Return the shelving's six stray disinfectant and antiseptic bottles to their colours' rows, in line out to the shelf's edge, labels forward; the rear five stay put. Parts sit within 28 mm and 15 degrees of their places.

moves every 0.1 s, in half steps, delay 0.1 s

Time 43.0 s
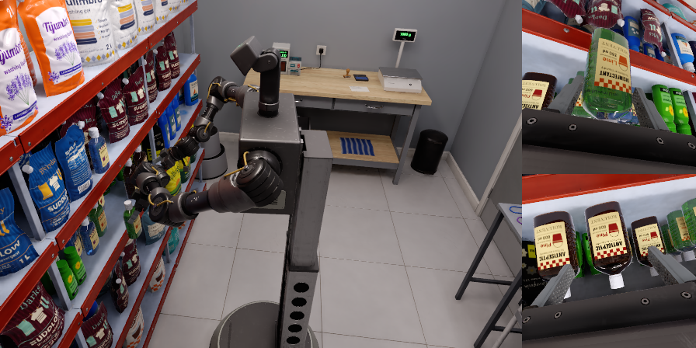C534 R382751621418558496504500400110e461671672 L378760547446583485511490401072e432704492

Re510514509 Le508538515
R502500501e510516509 Le511538518
Re508514507 L502498501e511532518
Re505510506 L502498501e510524516
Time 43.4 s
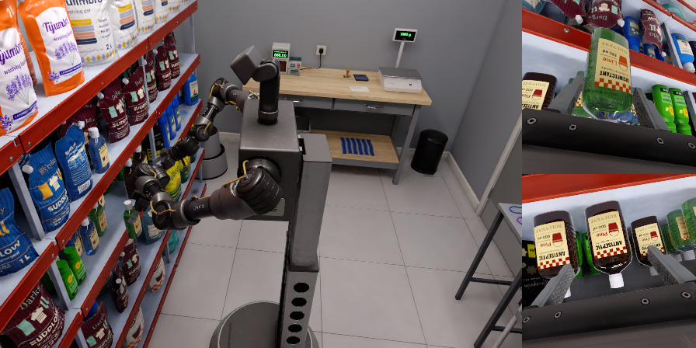C534 R382751621418557496504500400110e463674674 L378760547446583485511490401072e434712495

R501500498 Le504514507
R501500498
hold
hold
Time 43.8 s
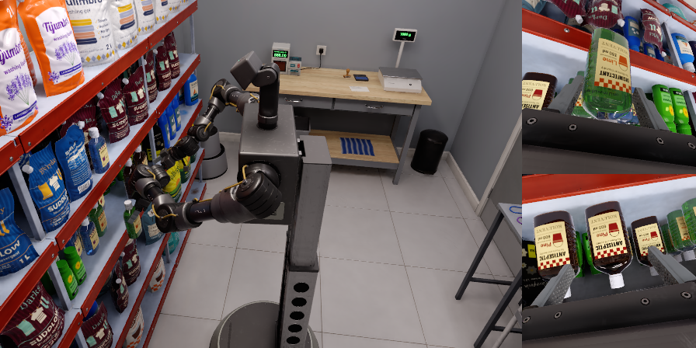C534 R382751621418558496504500400110e464675675 L378760547445583485511490401072e435715497

hold
R481508501501502498500
R458516500
R437520496500502500500
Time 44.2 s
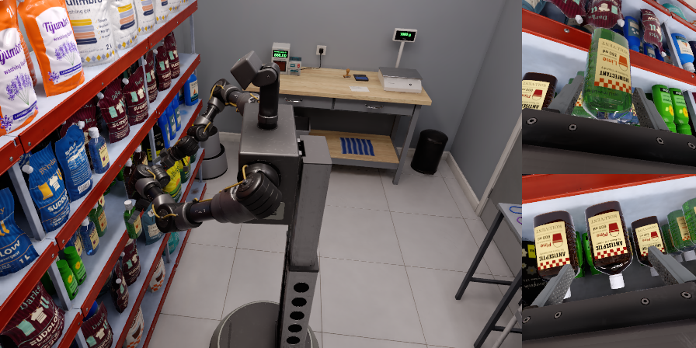C534 R381751621419558497504500400110e463675675 L378760547445582485511490401072e435715497

R428524497
R430526498501502498500
R437522500
R446518499502502501500e461508470
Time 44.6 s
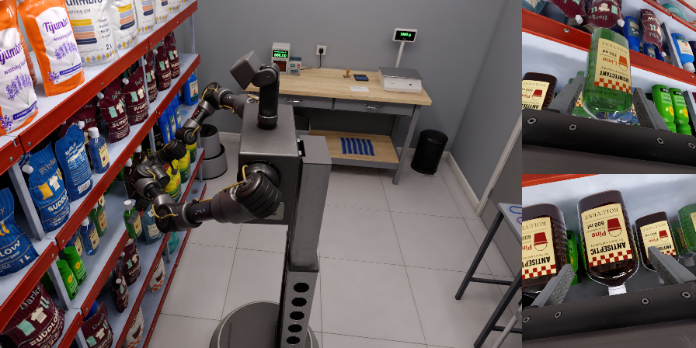C534 R366756621419558498503500400110e453678668 L378760547446583485511490401072e435715497

R452516498e465508471
R461512499
R473508498
R488502498
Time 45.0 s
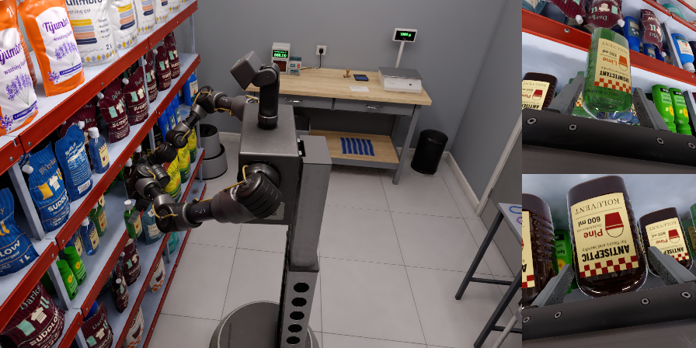C534 R356760621419558499502501400110e446680662 L378760547445583485511490401072e435715497

R498500499
hold
R502498501500500500477
hold
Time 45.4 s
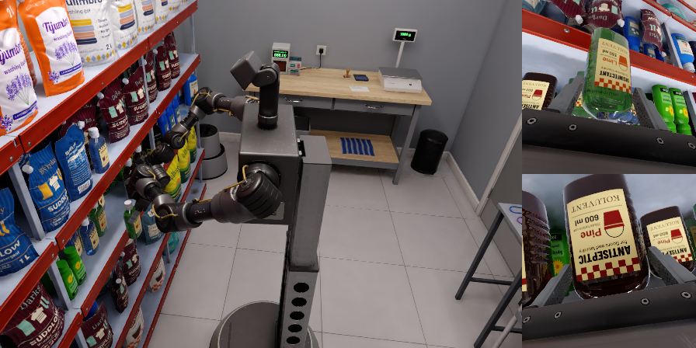C534 R354761621419558499502501400110e445680661 L378760547445583485511490401072e435715497

hold
hold
hold
hold
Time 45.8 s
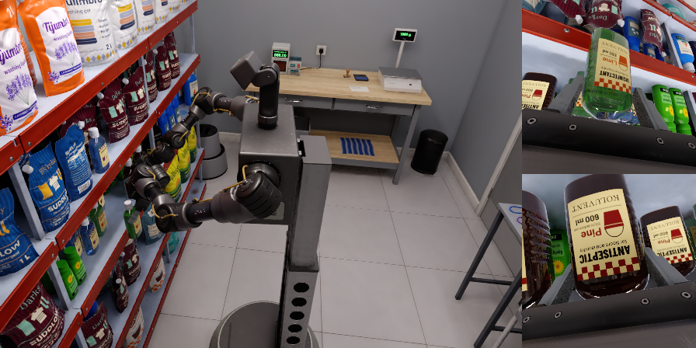C534 R354761621419558499502501400094e445680661 L378760547446583485511490401072e435715497

hold
hold
R502488494500500500490 L498498479500510500500e509528476
R502476488 L495498455500518500500e519554451
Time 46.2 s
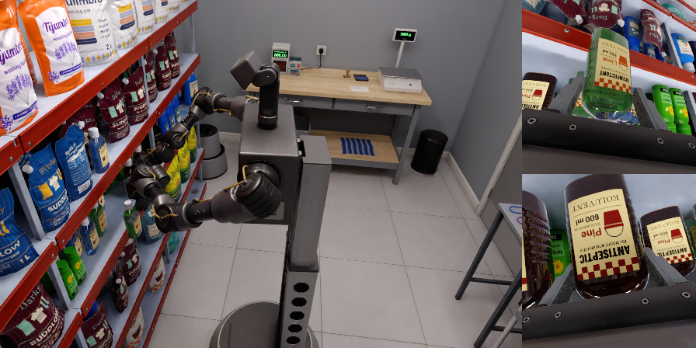C534 R354761621419558499502501400094e445680661 L378760547445583485511490401072e435715497

R498474466500502500500 L494500429500526500500e527566431
R492482441499506502500 L494496423500528500500e527564429
R491488418499508502500 L495496432499524502500e525548438
R487490404499508502500 L495496453499516502500e517530457
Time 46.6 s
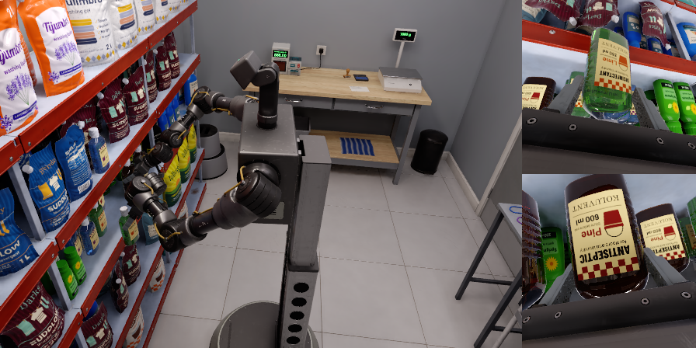C534 R353758613419559501499501400094e440680656 L377760534444583496492490401072e441729482

R486492400500508500500 L499498477499508502500e509514478
R486496400500508500500 Le502506492
R487494404499508502500
R489492411499508502500
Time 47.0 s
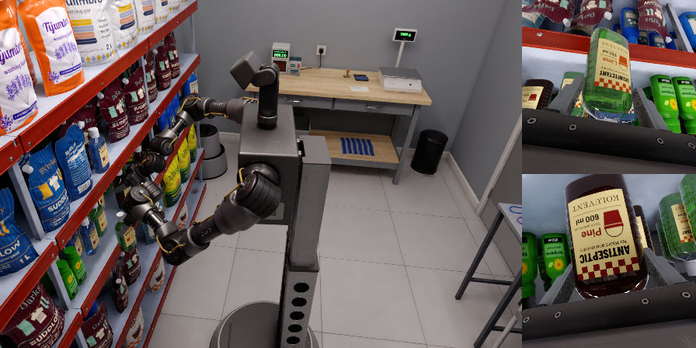C534 R350757592419559506493501400094e429685641 L376760529444583499487489401072e442731479

R493492431e473520444
R495494453499504502500e481510459
R499496477
hold
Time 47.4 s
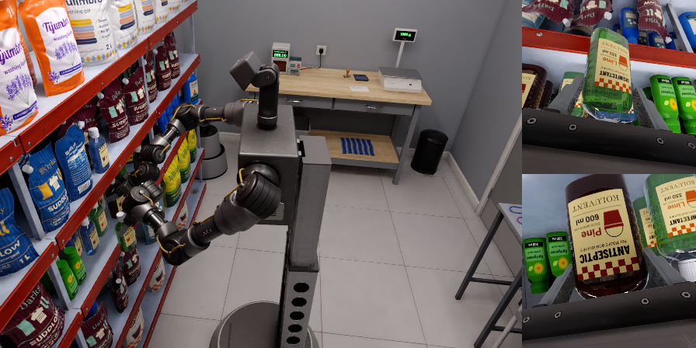C534 R348757580419559509489501401094e425688633 L376760529444583499487490401072e442731479

hold
hold
hold
L502496499
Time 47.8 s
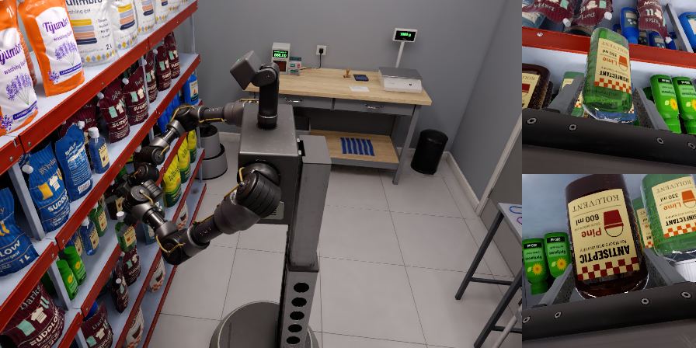C534 R348757579419558509489500401094e425688632 L376760529444583499487489401072e442731479

R500494500
R483496501
R463498504
R457502504
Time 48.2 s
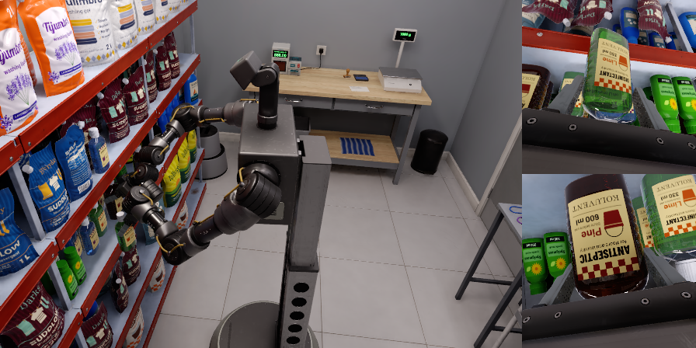C534 R346757579419558509489500401094e425688632 L376760529444583499487489401072e442731479

R464506502
R479510500
R492512500500500500510e493500488
R500508500
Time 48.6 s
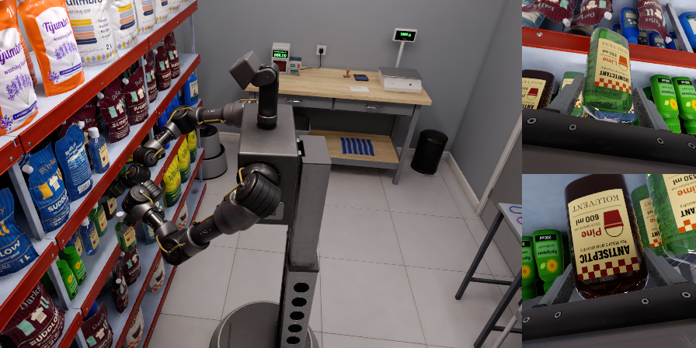C534 R338759580419558509489500401094e423689628 L376760529444583499487490401072e442731479

hold
hold
hold
R502502501
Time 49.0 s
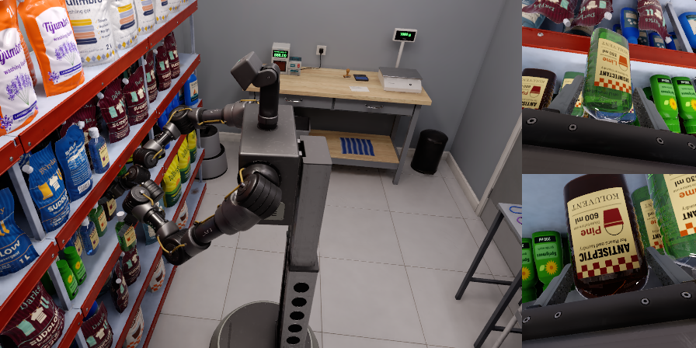C534 R338760580419558509489500401104e423688627 L376760529443582499487490401072e443732479

R502500501
hold
hold
R528492498
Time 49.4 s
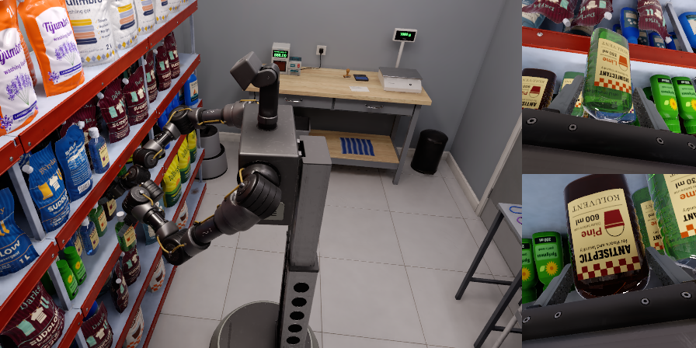C534 R338760580419558509489500401104e423689627 L376760529443582499487490401072e443732479

R554486493 L501498502
R566482495 L503496518500494500500
R563484498e514498529 L507496533500486500500e493490517
R556486517500498500500 L508496550500478500500e493482525
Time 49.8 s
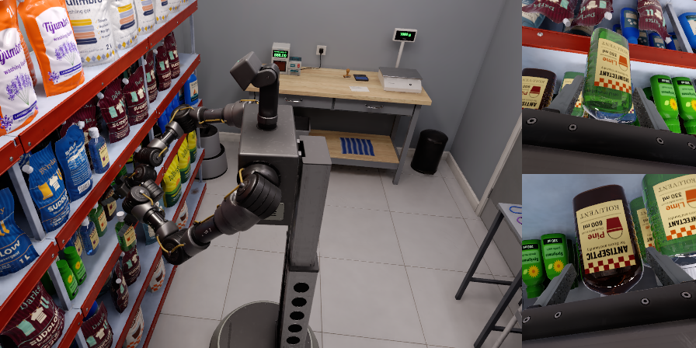C534 R347758579419559509489500401104e425689632 L376760530444583498488490401072e442731480

R546490541501498498506 L509498561502474501500e489476536
R544492569501496496500 L509496561502476501500e486470548
R544492590500496494500 L511496555500478500500e487470550
R546492604500496494500 L508496544499482502500
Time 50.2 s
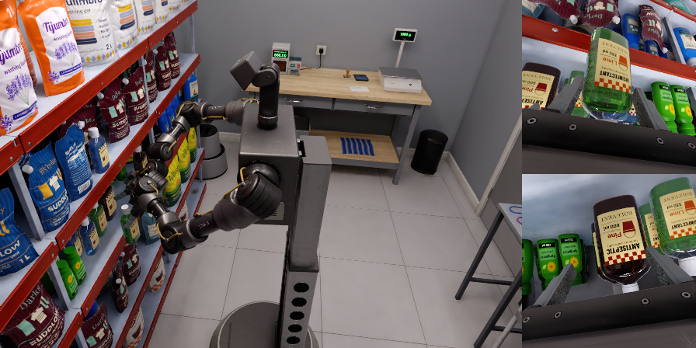C534 R359756589420560508491501400109e433684647 L378760543445583487508490401072e439724490

R546492604500494494500 L506496529501488502500
R546492604500494494500e577468586 L505496512
R546492604500494494500e581466578 L501496502500498500500
R544492603500496494500e583468571
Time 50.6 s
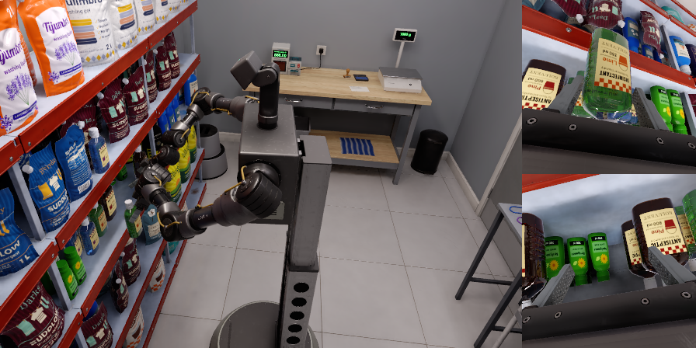C534 R368754611423564504495501400110e449677665 L379760549446583484515490402072e439722494

R544494603500496494500
R544494603500494494500
R546494604500494494500
R543492601499496496500
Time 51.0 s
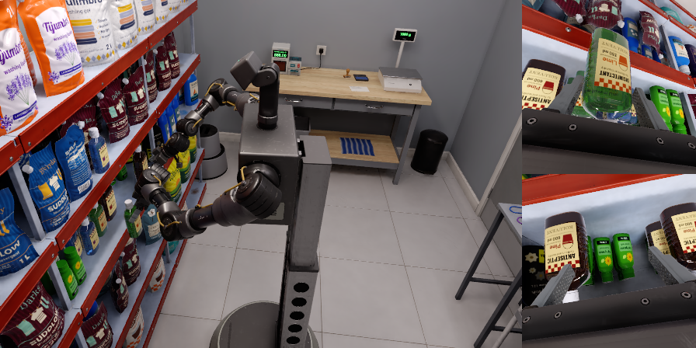C534 R376753630426567502498501400110e463673675 L378760548446583483515490402072e439722494

R541492594499496496500
R533494572499496496500
R522496551
R510498524501500498500
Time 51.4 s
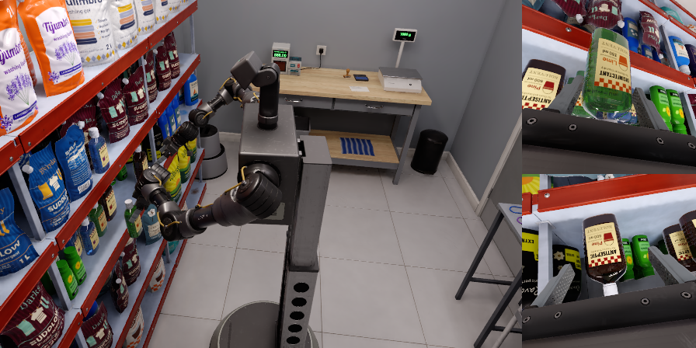C534 R385752650428569499502500400110e480670682 L379759549446583483515490402072e439722494

L501498498
hold
hold
hold
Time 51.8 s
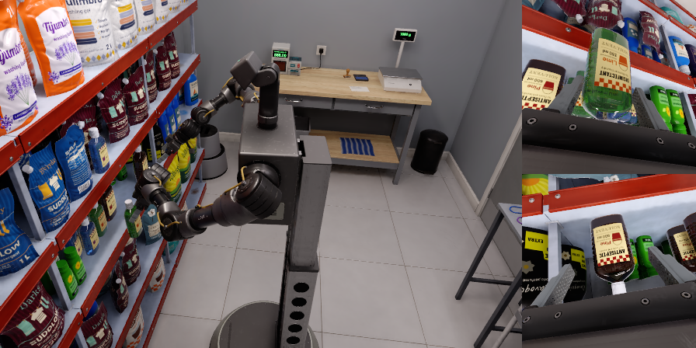C534 R386752653429570499502501400110e482670683 L378760548446583483515490402072e439722494

L475500505
L450502508
L429502506
L424502509
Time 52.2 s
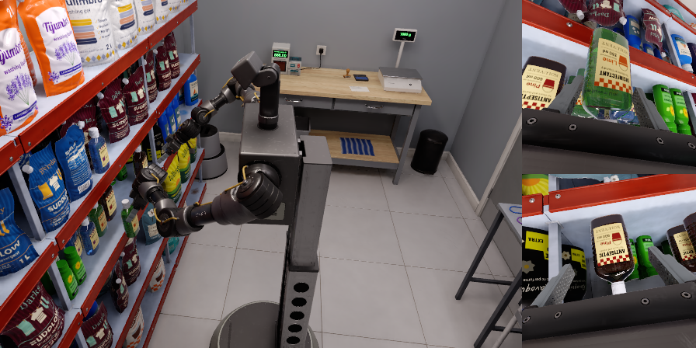C534 R386752653429570499502501400110e482670683 L374760549446582483516490402072e435717494

L429502508
L442502506
L463502504
L481502501
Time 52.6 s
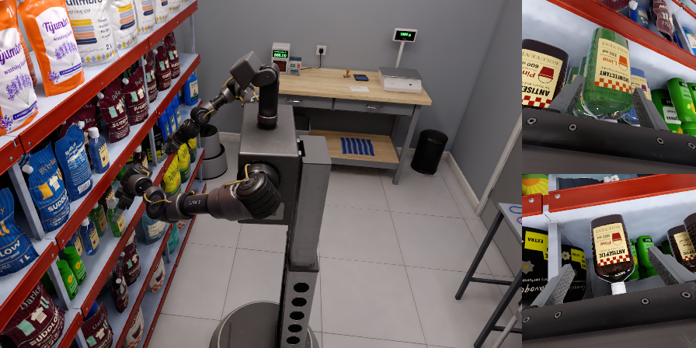C534 R386752653429570499502501400110e482670683 L358762551446583483515490402072e428702500

hold
hold
hold
hold
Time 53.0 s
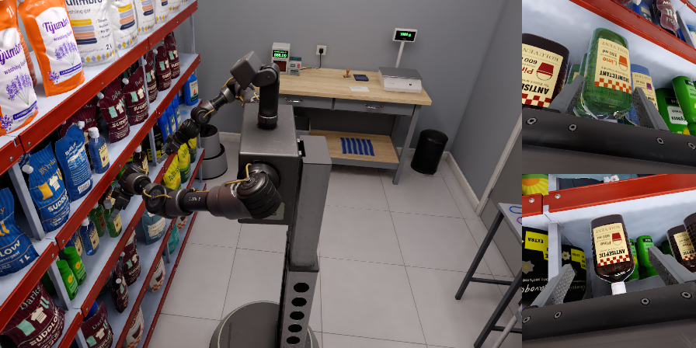C534 R386752653429570499502501400110e482670683 L356762551446583483515490402072e428702500

hold
L500502500
L500506500
L502506501
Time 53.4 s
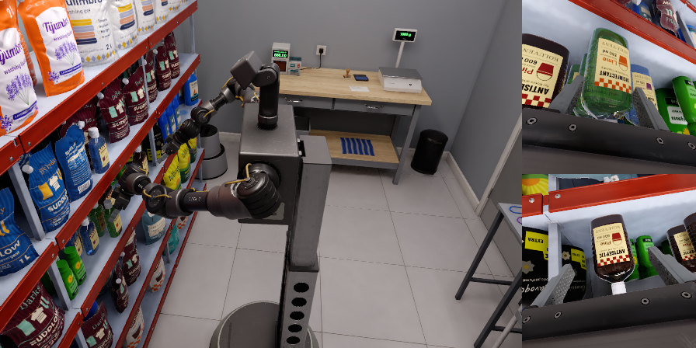C534 R386752653429570499502501400110e482670683 L356763551446583483515490402072e428702501

L502506501
L502508501
L500498500
hold
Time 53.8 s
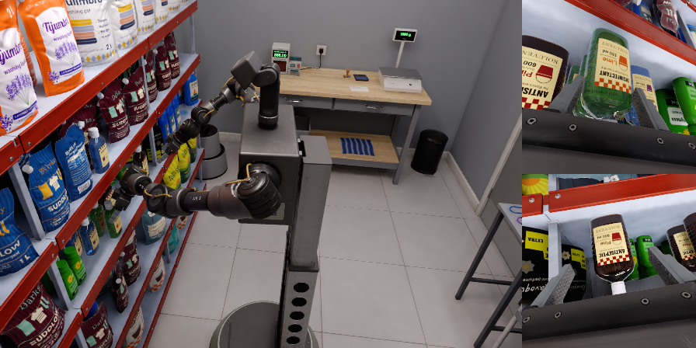C534 R386751653428570499502501400110e482670683 L357763551446582483516489402072e428702501

hold
hold
hold
hold
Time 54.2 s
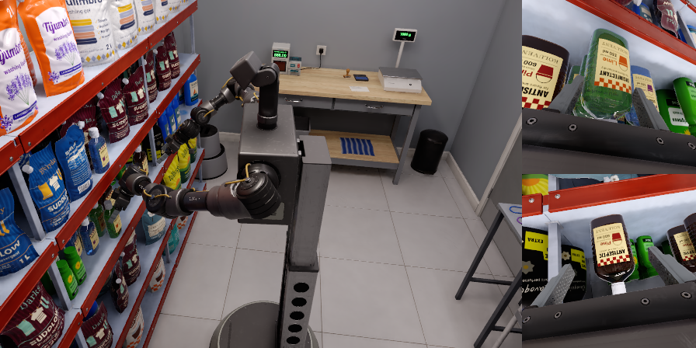C534 R385752653429570499502501400110e482670683 L356763551446583483515490402072e428702501

hold
L500498500500500500511
hold
hold
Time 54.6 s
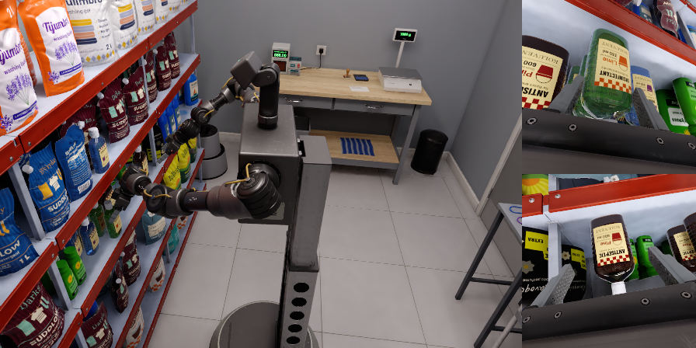C534 R386752653429570499502501400110e482670683 L356763551446583483515490402072e428702501

hold
hold
L501502498
hold
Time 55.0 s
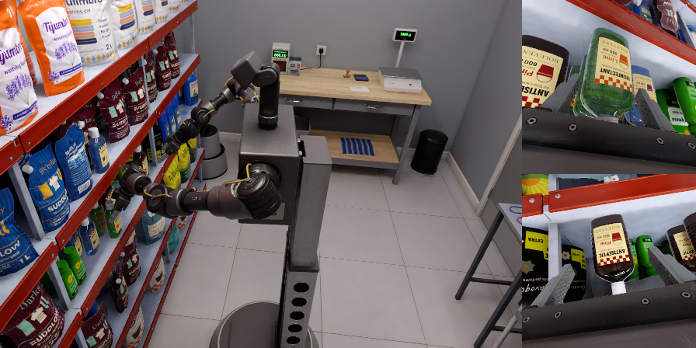C534 R386752653429570499502501400110e482670683 L356763551446583483515490402083e428702501

hold
hold
hold
hold
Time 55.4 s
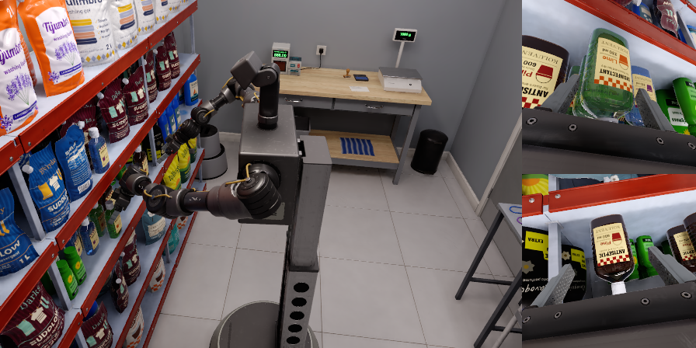C534 R386752653429570499502501400110e482670683 L356763551446583483515490402083e428702501

hold
hold
hold
hold
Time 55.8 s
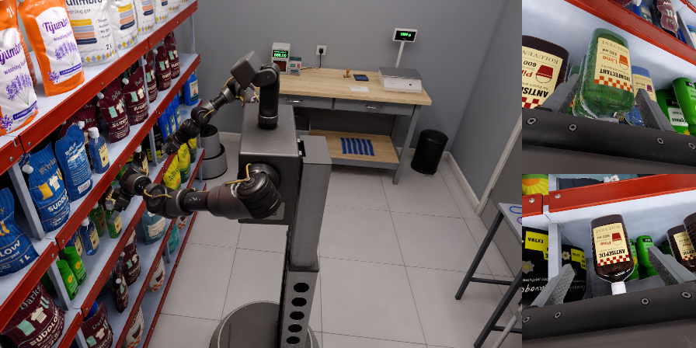C534 R386752653429570499502501400110e482670683 L356763551446583483515490402083e428702501

hold
hold
hold
R480506498500502500500 L523494507
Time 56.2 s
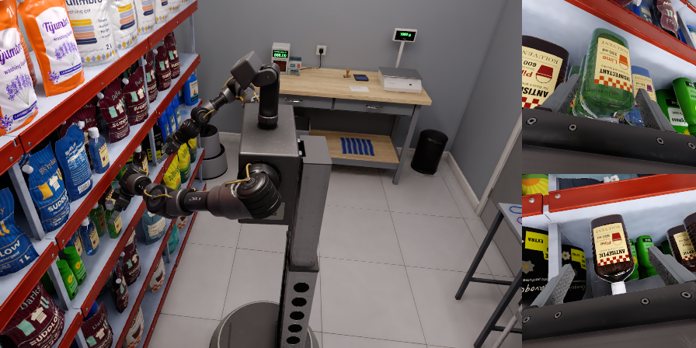C534 R386752653429570499502501400110e482670683 L356763551446583483515490402083e428702501

R457514498 L546488514
R437522496500504500500 L555486510500504500500
R428524497498504499500 L552486499501508498500
R428522497 L544486478501516498500
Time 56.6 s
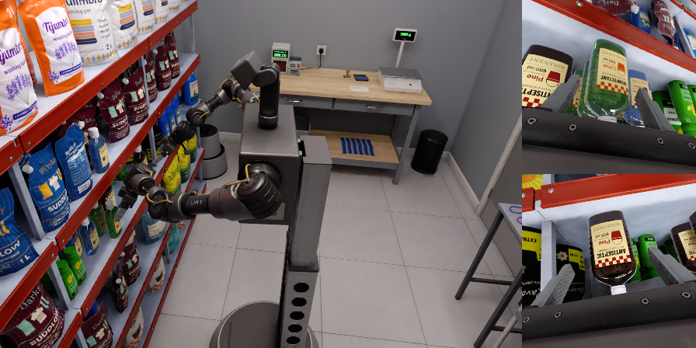C534 R378754652429570500500500400110e474672680 L364761553446583484514490402083e430707498

R436520498500502500500 L536488456500522500500
R444518498e446510471 L532488441500528500500
R451514498 L532488434500534500500
R462510501 L530488436500534500500
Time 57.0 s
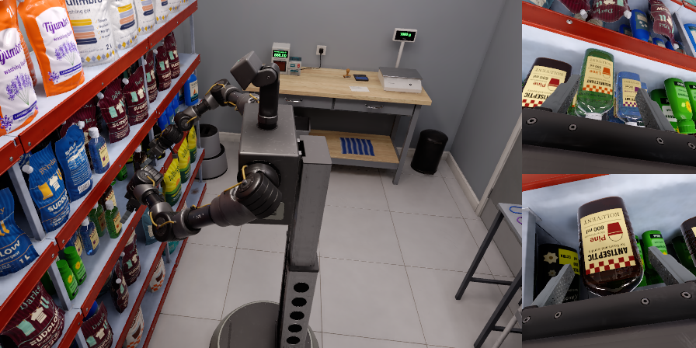C534 R363760652429570500499500400110e459675673 L373758545444583495496491400083e437724485

R475510501501500498477 L527490439498530499500e560568472
R487504502 L522492454498522501500e557554484
L516496467498514501500e543538490
L507498483500508500500e522520496
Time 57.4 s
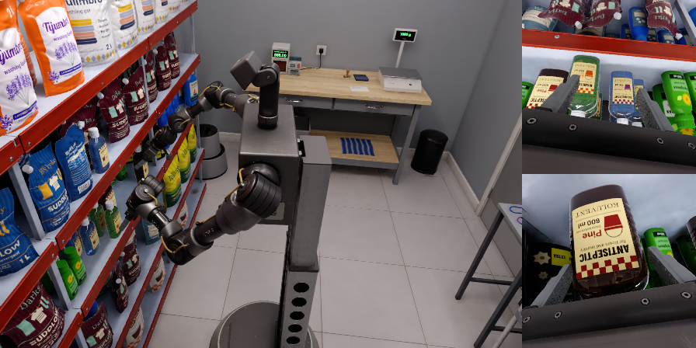C534 R358761652429571501499500400110e456677670 L378756534444583505477491403083e448736480

L502498492e509506498
Le502500501
L500500500
hold
